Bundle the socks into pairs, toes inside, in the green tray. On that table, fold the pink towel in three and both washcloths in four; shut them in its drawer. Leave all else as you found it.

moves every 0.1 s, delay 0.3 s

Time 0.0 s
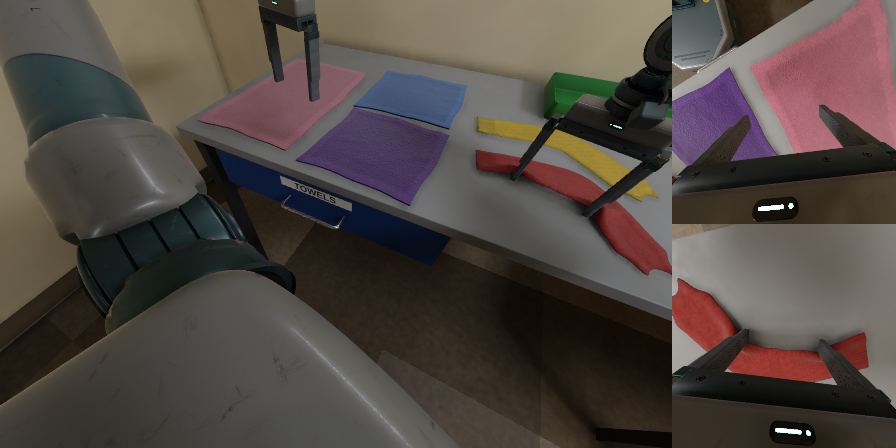C553 R609593339500600500432500573128e626541257 L475570407500600500432500573128e405506358 E547552

R500499499 L500499499
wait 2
E492498
E470493
E437485
E403477
E377471
L500498498 E365468
E368469
E387474
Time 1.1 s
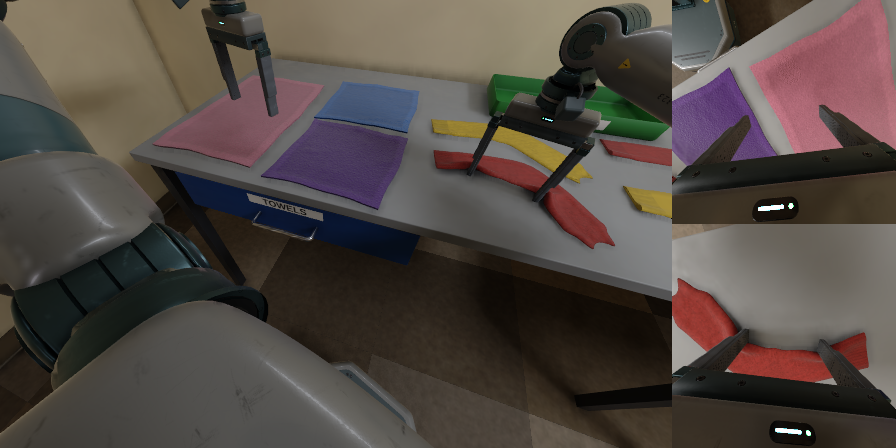C549 R577594364500600500415500553128e615542290 L430571394500600500415500553128e375507328 E531549

E419481
hold
L501499499
hold
hold
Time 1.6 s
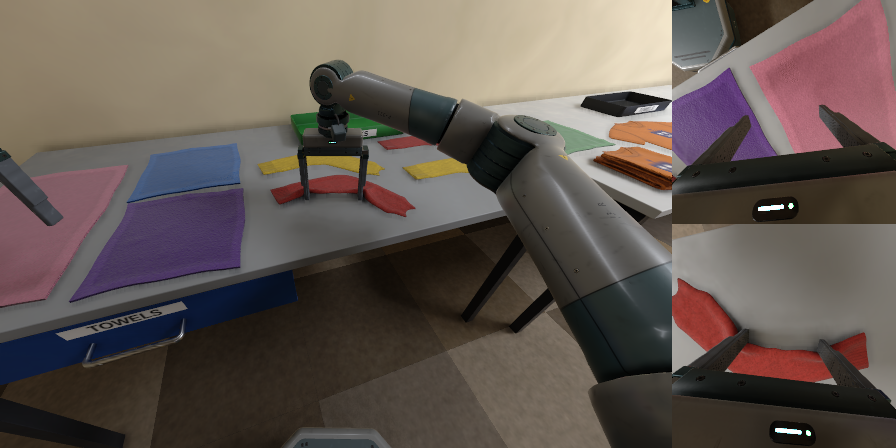C541 R488597384500600500400500495128e561545344 L350574325500600500400500495128e342510240 E497541

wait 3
R501498499 L501498499
R501495499e498497500 L501495499e500496502
R501490499e498492500 L501490499e500491502
R501484499e498486500 L501483499e500484502
R501479499e498480500 L501478499e500479502
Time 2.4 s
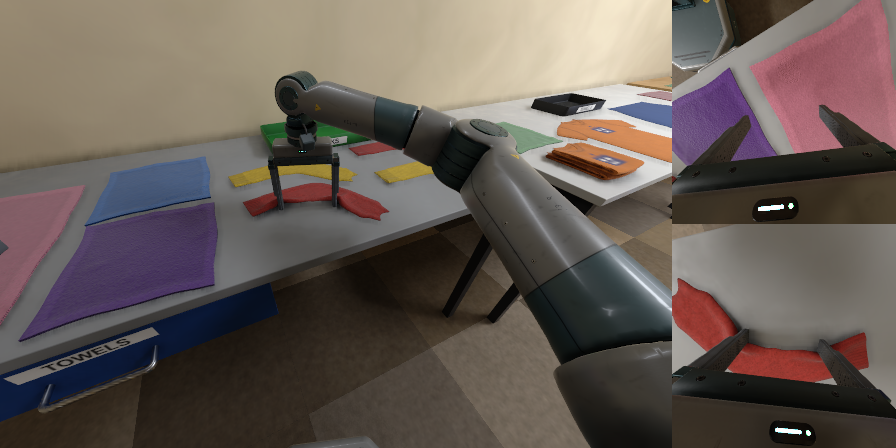C540 R481597383500600500400500491128e557545346 L346574318500600500400500491128e342510233 E494540

R501473499e498475500 L501473499e501474503
R501468499e498472500 L501468499e502471503
R501468499e497472500 L501468499e502471503
R501470499e497474500 L501469499e501472502
R501471499e497474500 L501470499e501472502
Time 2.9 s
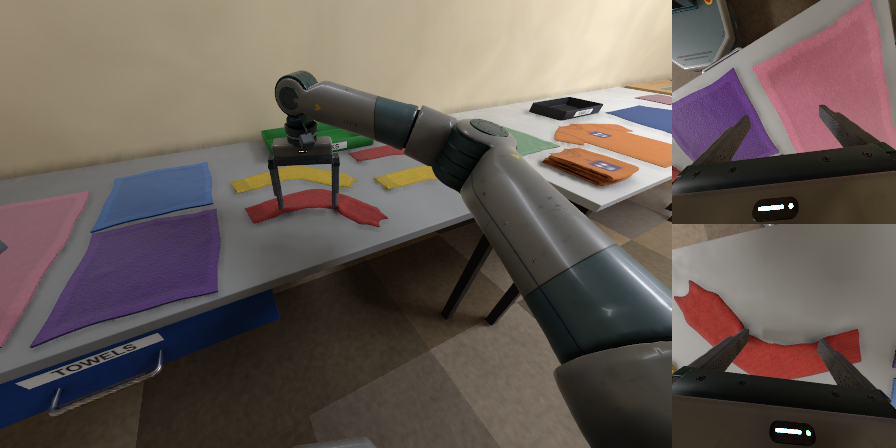C540 R481596383500600500400500491128e557543346 L346574318500600500400500491128e342509233 E494540

R501473499e498475500 L501472499e500473502
R501473499e498474500 L501473499e500473503
R501473499e498474500 L501472499e500473503
R501471499e498473500 L501471499e501472503
R501472499e498474500 L501472499e501473502
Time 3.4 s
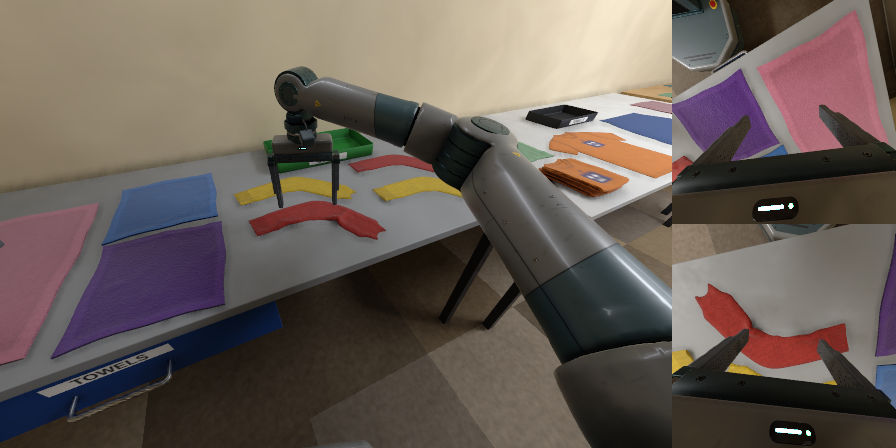C540 R481595383500600500400500491128e557543346 L346572318500600500400500491128e342508233 E494540

R501473499e498475500 L501473498e500474502
R501473499e498475500 L501473499e500473502
R501472499e498474500 L501471499e500472503
R501471499e498473500 L501471499e501471503
R501473499e498474500 L502472499e500473503
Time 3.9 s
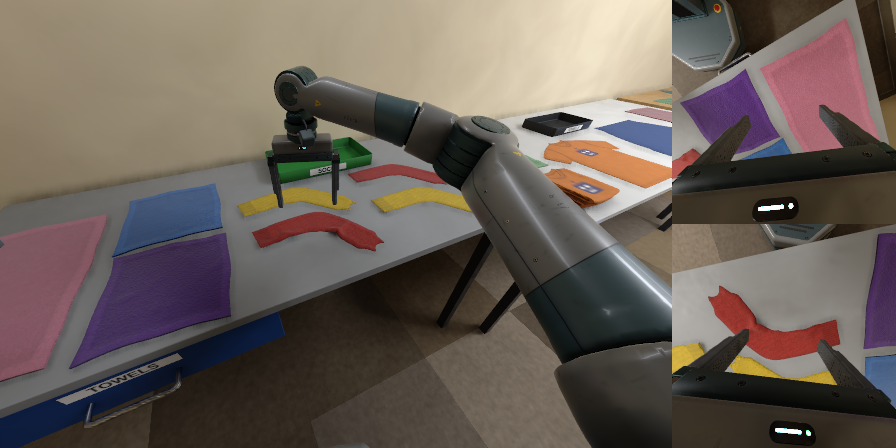C540 R481595383500600500400500491128e557543346 L346572318500600500400500491128e342508233 E494540

R501473499e498474500 L502473499e500473503
R501472499e497474500 L501472499e500472503
R501471499e497473500 L501470499e501471503
R501472499e497474500 L501471498e501472502
R501473499e498475500 L501473498e500474502
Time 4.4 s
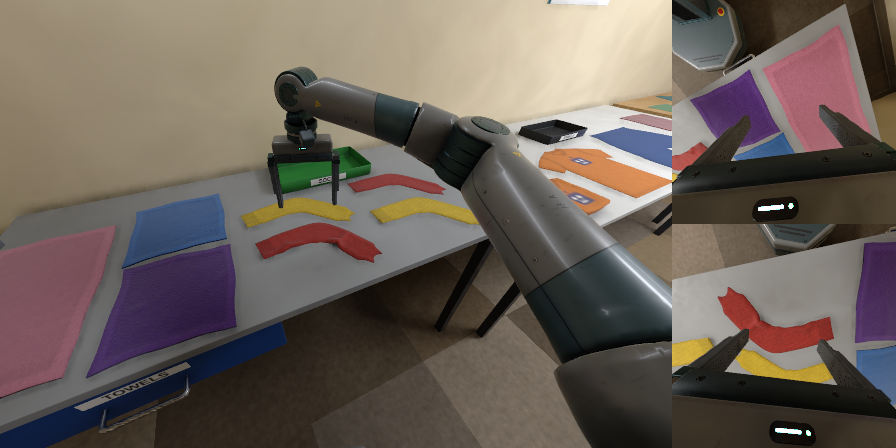C540 R481595383500600500400500491128e557543346 L346573318500600500400500491128e342508233 E494540

R501472499e498474500 L501473498e500473503
R501472499e498473500 L501472499e500472503
R501473499e498474500 L501473499e500472503
R502477499e498477500 L502476499e499474503
R502483499e498483500 L502482499e499480503
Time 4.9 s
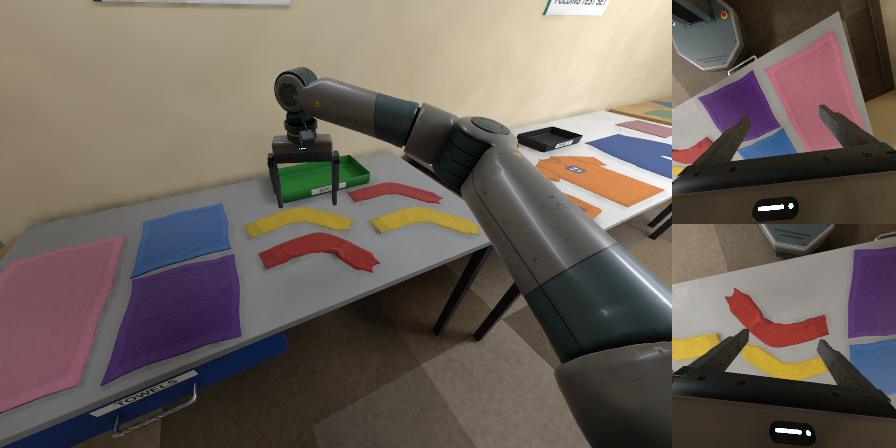C540 R481595383500600500400500491128e557543346 L346573318500600500400500491128e342508233 E494540

R501489499e498489500 L502488499e500487503
hold
L501497499
hold
hold
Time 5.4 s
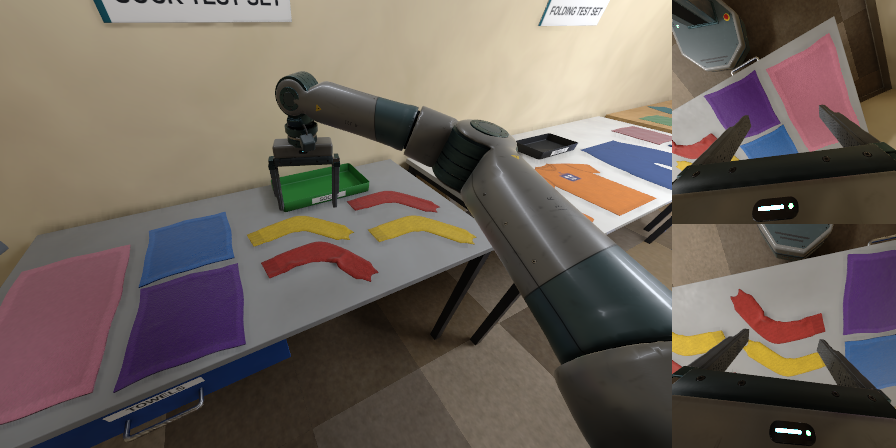C540 R481597383500600500400500491128e557545346 L346574318500600500400500491128e342510233 E494540

hold
B502497502
B506490505
B511481509
B516473512
B521466516
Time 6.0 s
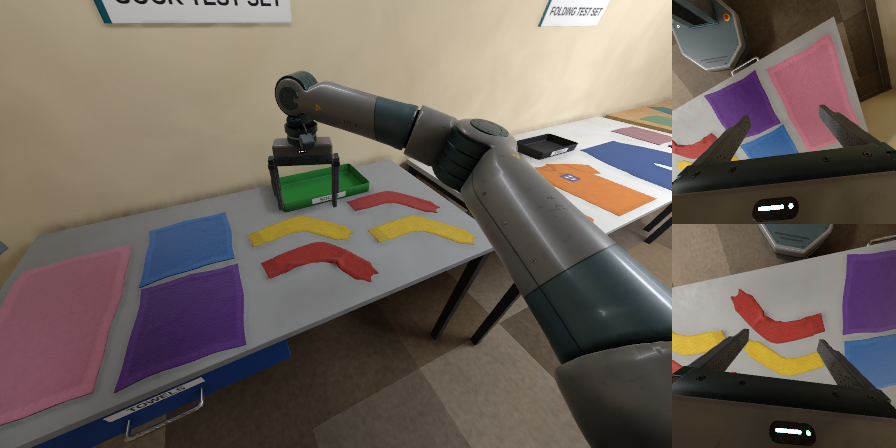C540 R481597383500600500400500491128e558545347 L346574318500600500400500491128e343510233 E494540

B525460519
B528454522
B531449524
B534446526
B536443528
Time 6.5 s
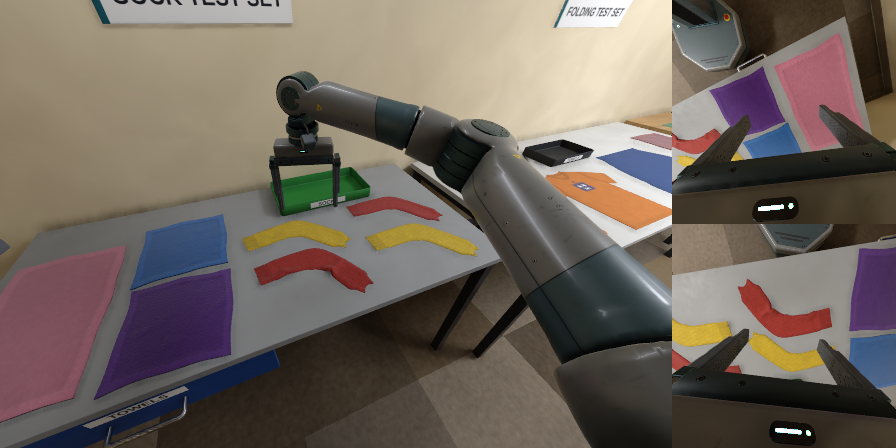C540 R482597383500600500400500491128e559545348 L347574318500600500400500491128e345510234 E494540

B537440529
R501499499 B538439529
B538439529
B538440529
B536442528
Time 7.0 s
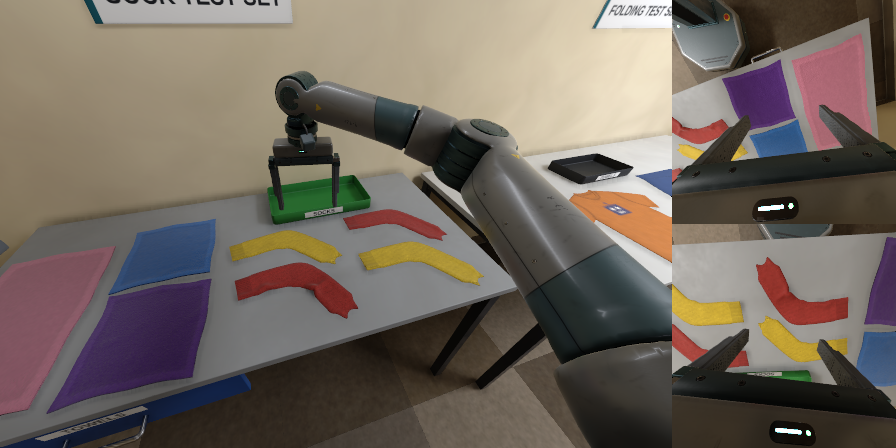C540 R481597383500600500400500491128e559545349 L346574318500600500400500491128e345510234 E494540

B534446526
B531450524
B527455522
B523461519
B520468515
